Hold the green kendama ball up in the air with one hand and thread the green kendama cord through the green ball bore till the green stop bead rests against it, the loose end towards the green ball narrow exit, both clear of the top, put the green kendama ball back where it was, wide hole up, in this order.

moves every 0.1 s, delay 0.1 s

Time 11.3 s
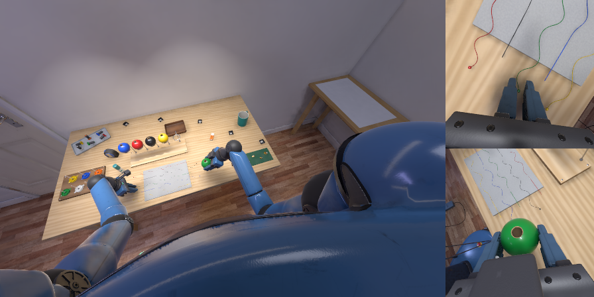C559 R475687343439579503504500600058e544649269 L366721316521596516561500421015e411638257

hold
hold
L500501500
L501502500
L501502500
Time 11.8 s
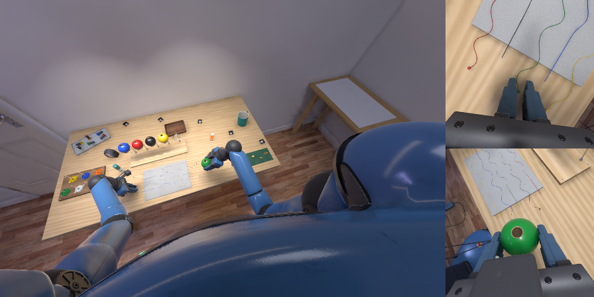C559 R475687343439579503504499600058e544649269 L366722316521596516561500421015e411638258

L500502500
hold
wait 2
L500502500500500500485
hold
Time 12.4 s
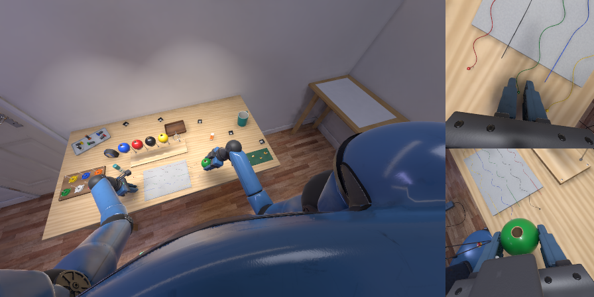C559 R475687343439579503504499600058e544649269 L366722317521597516561500421015e411638258

hold
hold
hold
hold
hold
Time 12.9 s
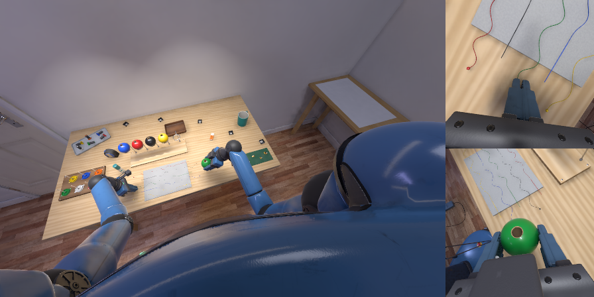C559 R475687343439579503504499600058e544649269 L366722317521597516561500421003e411638258

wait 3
L502497501
L504491502
L507484502
L511477503500500499500
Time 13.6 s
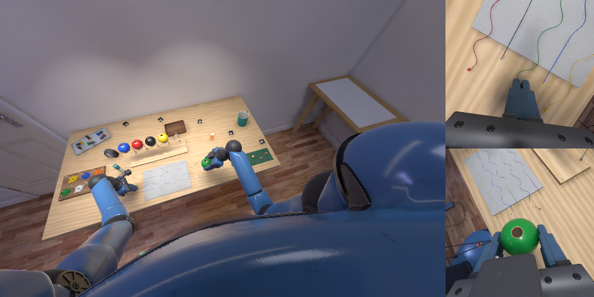C559 R475687343439579503504500600058e544649269 L368719317521597516561500421003e414639256

L522472507503500496500
L531467511506499493500
L536466512507499491500
L538465512507500490500
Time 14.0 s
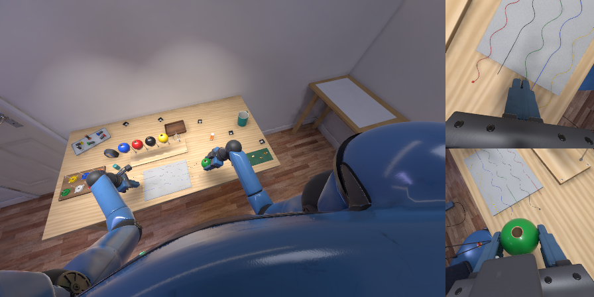C559 R475687343439579503504499600058e544649269 L376708320525595521562501421003e419642253

L538466512507500490500
L538465513507499490500
L538465513507499491500
L538465513507499491500
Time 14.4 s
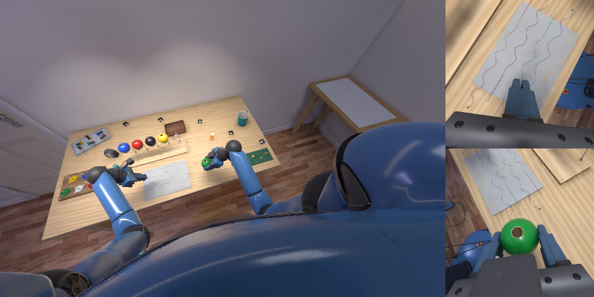C559 R475687343439579503504500600058e544649269 L393692326537588531563501422003e425645249

L538464513507499490500
L538464513507500490500
L538464513507499491500
L538465512507499491500
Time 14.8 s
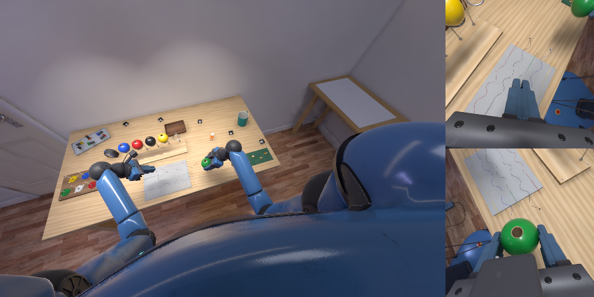C559 R475687343439579503504499600058e544649269 L409677332547578540564501423003e430647247

L537464513508499490500
L537464513508499490500
L537464512507499491500
L537464512507499491500
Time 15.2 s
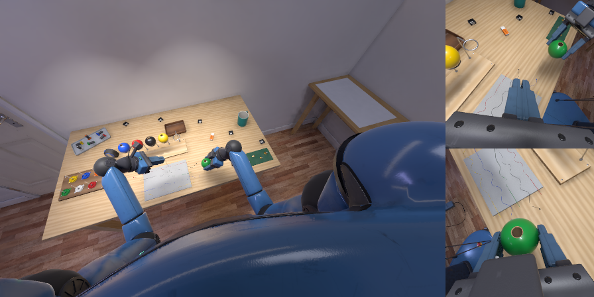C559 R475687343439579503504499600058e544649269 L426661337556566549565501424003e434647245

L537464512507500491500
L535464512507500491500
L530465510506499492500
L523467507505499494500
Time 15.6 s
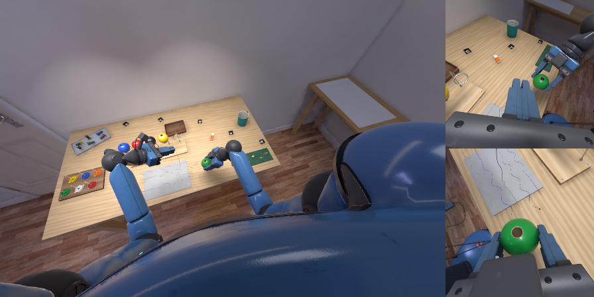C559 R475687343439579503504499600058e544649269 L444643344564552557566500425003e437648245

L513472504
L504477502501500499500
L501484500
L500490500
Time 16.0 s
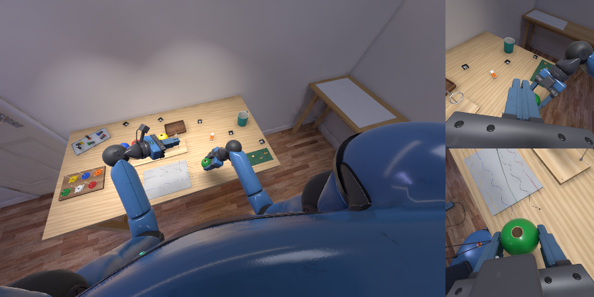C559 R475687343439579503504499600058e544649269 L449632345566547559567500426003e436647248

L500494500
hold
hold
hold
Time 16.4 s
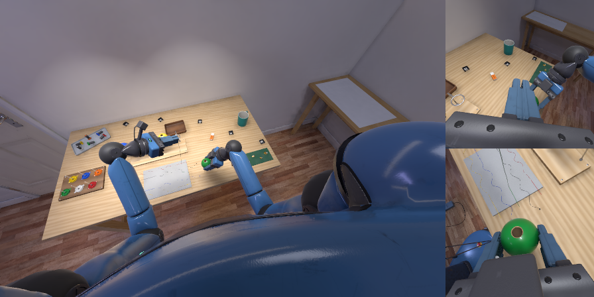C559 R475687343439579503504499600058e544649269 L449629345566547559567500426003e436647250

hold
hold
hold
hold
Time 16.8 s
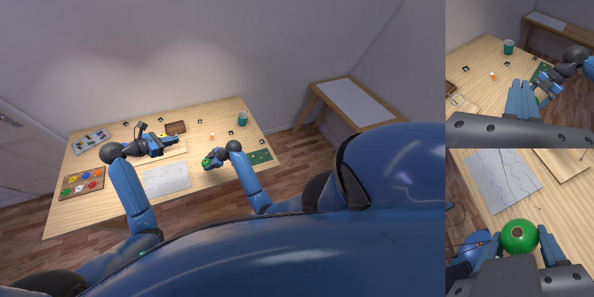C559 R475687343439579503504499600058e544649269 L449629345566547559567500426003e436647250

hold
hold
hold
hold
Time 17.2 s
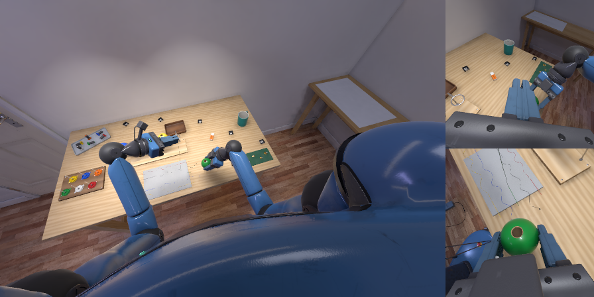C559 R475687343439579503504499600058e544649269 L449629345566547559567500426003e436647250

R499500500 L501495499
R498500500500500501500 L501490499
R497500500500500502500 L501490499
R497501500500500503500 L501492500
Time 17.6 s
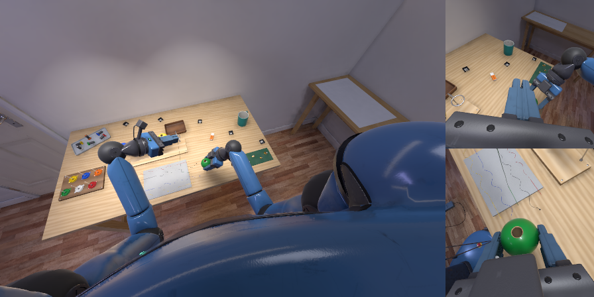C559 R474687343438578503504500600058e544649269 L449627345566547559567500426003e435646251

R496501500500500503500 L500493500
R495500500500500503500 L500494500
R495500500500500503500 L500496500
R495500500500500503500 L500497500
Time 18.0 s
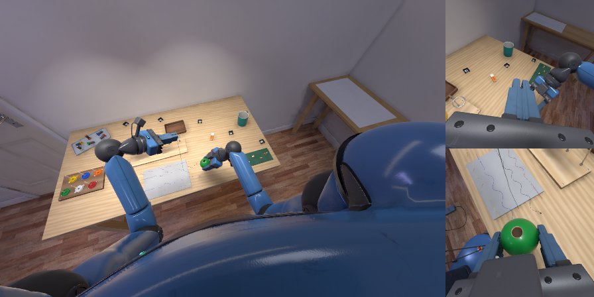C559 R473688343435576503504500600058e544649269 L449624345566547559567500426003e435646252

R495501500500500503500 L500497500
R496501500500500503500
R496500500500500503500 L500498499
R496500500500500503500 L500498499
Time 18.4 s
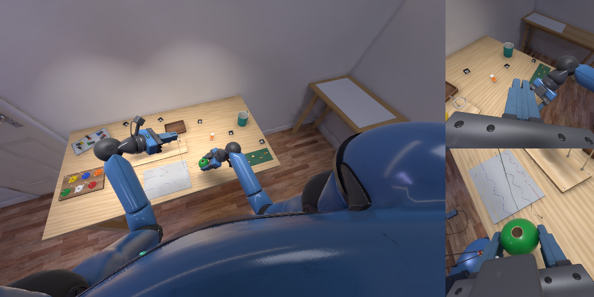C559 R470688343431573503504500600058e544649269 L449623345566547559567500426003e435646253

R495501500501500504500 L500497500
R495501500501500504500 L500496500
R496501500500500503500 L500495500
R495500500500500503500 L500492500501500499500
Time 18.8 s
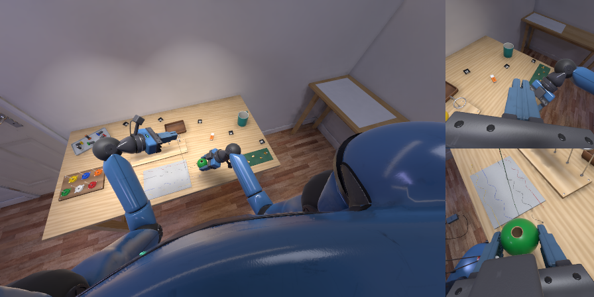C559 R468689343427569503504500600058e544649269 L449622345566547559567500426003e434645254

R495500501500500503500 L500485499502500498500
R496500500500500503500 L500478499503500497500
R496500500500500503500 L500470500504500495500
R495501500500500503500 L500462500505500494500
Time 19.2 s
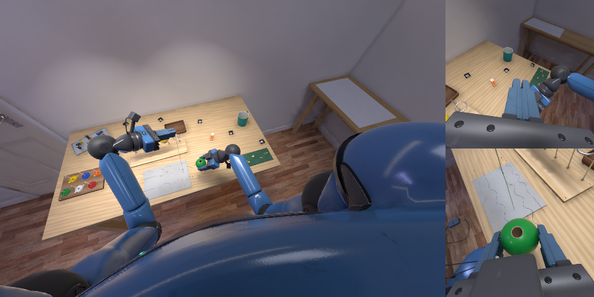C559 R466689344425566503504500600058e544649269 L449616345567544560567500426003e433645256

R495500500500500503500 L499457499506500493500
R496501500501500503500 L499454499507500492500
R496501500501500503500 L500454499507500493500
R495500500500500503500 L500457499506500493500
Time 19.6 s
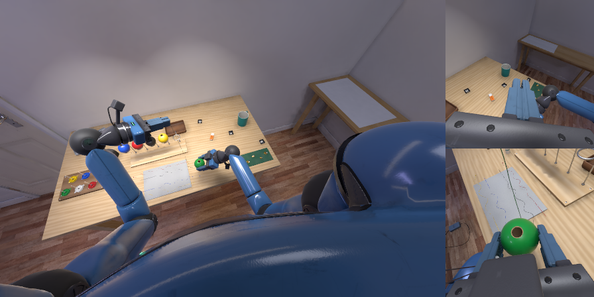C559 R464690344422562503504500600058e544649270 L449597345571531564567500426003e429641262

R496500501500500503500 L499464499505500494500
R497500500500500503500 L499472500504500495500
R497500500 L500480500503501496500
R498500500500500501500 L500488500502500498500
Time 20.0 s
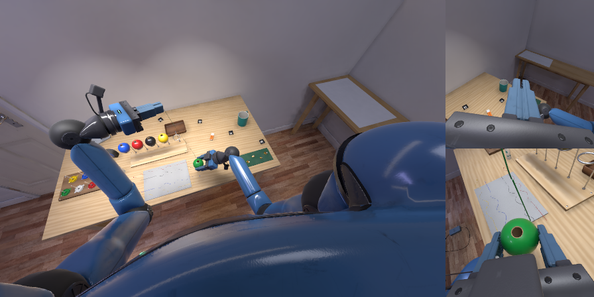C559 R462690344419558503504500600058e544649270 L448581344573520566567500426003e424638269

L500494500
hold
hold
hold
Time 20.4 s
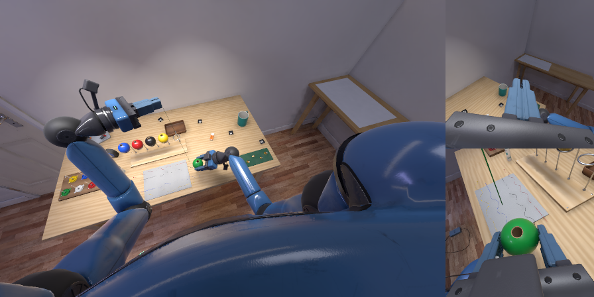C559 R462690344418558503504500600058e544649270 L448578345573517566567500426003e424637270

hold
hold
hold
hold
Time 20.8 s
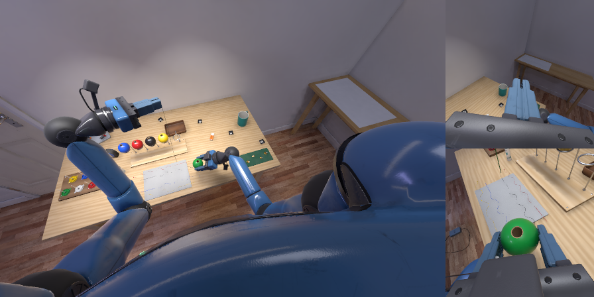C559 R462690344418558503504500600058e544649270 L448578345573517566567500426003e424637270

hold
hold
hold
hold
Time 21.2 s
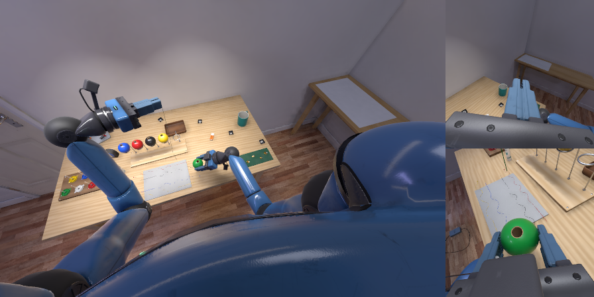C559 R462690344418558503504500600058e544649270 L448578345573517566567500426003e424637270

hold
hold
hold
hold
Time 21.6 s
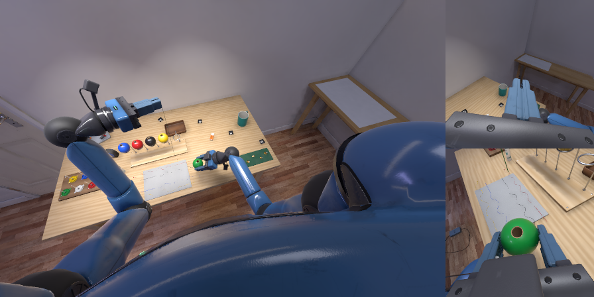C559 R462690344418558503504500600058e544649270 L448578345573517566567500426003e424637270

hold
hold
hold
hold
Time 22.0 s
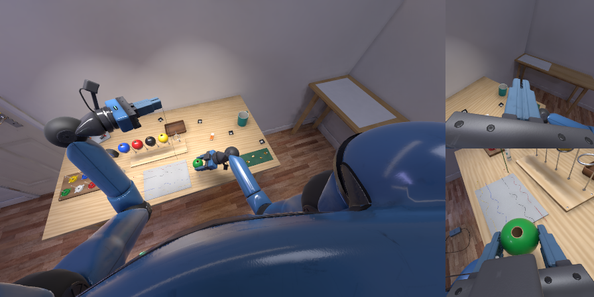C559 R462690344418558503504500600058e544649270 L448578345573517566567500426003e424637270

hold
hold
hold
hold
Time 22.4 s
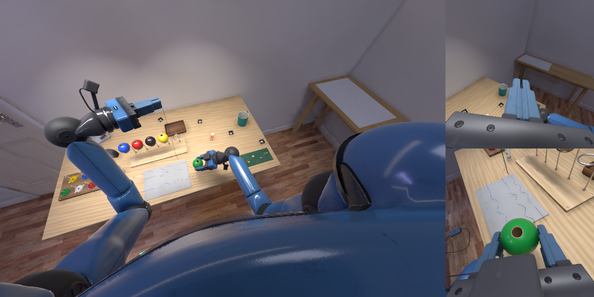C559 R462690344418558503504500600058e544649270 L448578345573517566567500426003e424637270

hold
hold
hold
hold
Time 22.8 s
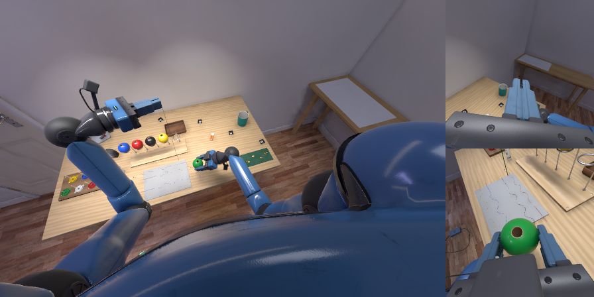C559 R462690344418558503504500600058e544649270 L448578345573517566567500426003e424637270

hold
hold
hold
hold
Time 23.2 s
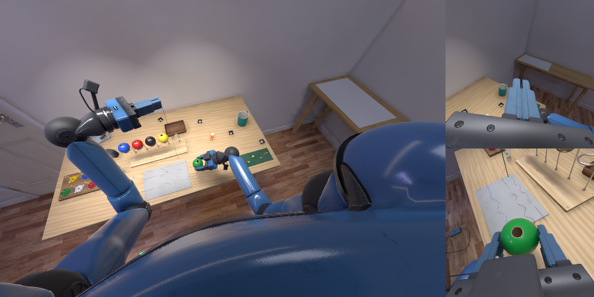C559 R462690344418558503504500600058e544649270 L448578345573517566567500426003e424637270

hold
hold
hold
hold
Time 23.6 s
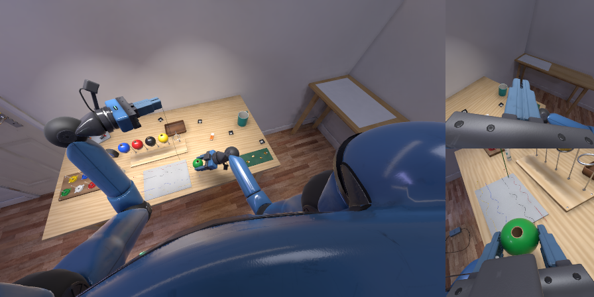C559 R462690344418558503504500600058e544649270 L448578345573517566567500426003e424637270

hold
hold
hold
hold
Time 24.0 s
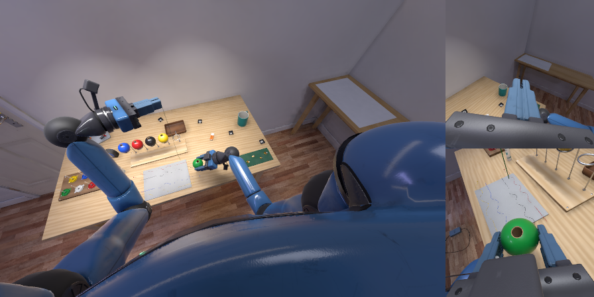C559 R462690344418558503504500600058e544649270 L448578345573517566567500426003e424637270

hold
hold
hold
hold
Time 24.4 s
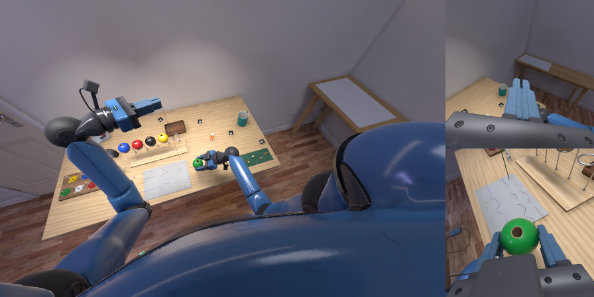C559 R462690344418558503504500600058e544649270 L448578345573517566567500426003e424637270

hold
hold
hold
hold
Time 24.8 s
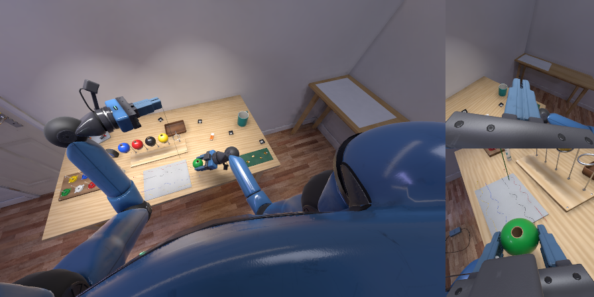C559 R462690344418558503504500600058e544649270 L448578345573517566567500426003e424637270

hold
hold
hold
hold
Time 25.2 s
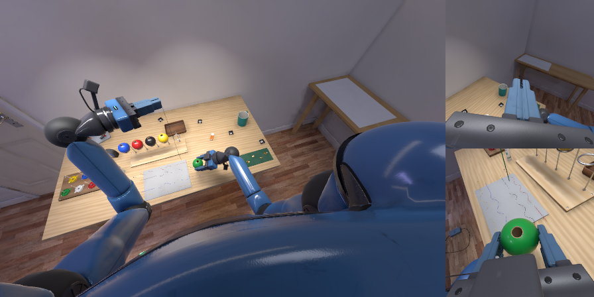C559 R462690344418558503504500600058e544649270 L448578345573517566567500426003e424637270

hold
hold
hold
hold
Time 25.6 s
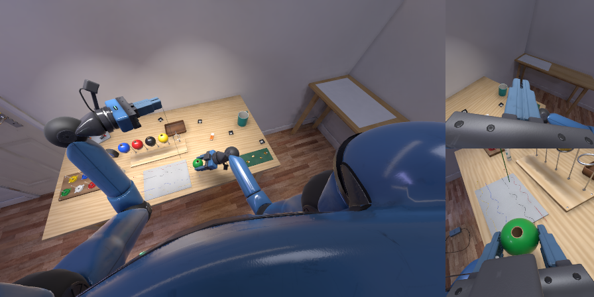C559 R462690344418558503504500600058e544649270 L448578345573517566567500426003e424637270

hold
hold
hold
hold
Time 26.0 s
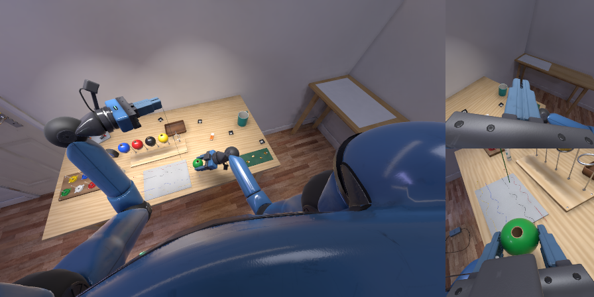C559 R462690344418558503504500600058e544649270 L448578345573517566567500426003e424637270

hold
hold
R494499500500500499500 L499500499
R488499500500500498500 L497500499
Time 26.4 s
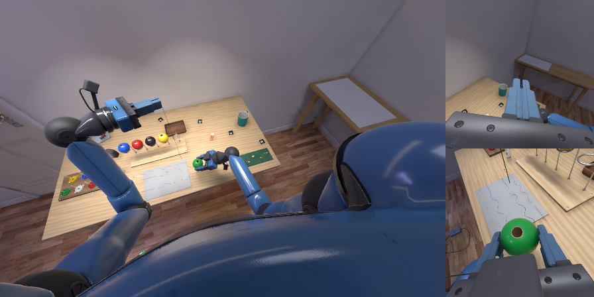C559 R462690344418558503504500600058e544649270 L448578345573517566567500426003e424637270

R481500500500500497500 L494500500
R477500501500500496500 L492500500
R474500501500500496500 L493500500
R473499501500500496500 L496499500
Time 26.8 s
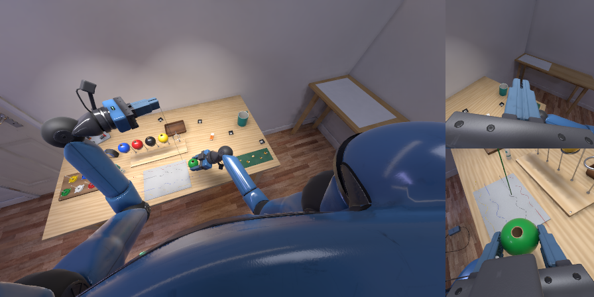C559 R454690344421562503504500600058e541649274 L446578344573517566567500426003e422637270

R477498501500500496500 L498499500
R483495501500500497500
R491492500
R498490499
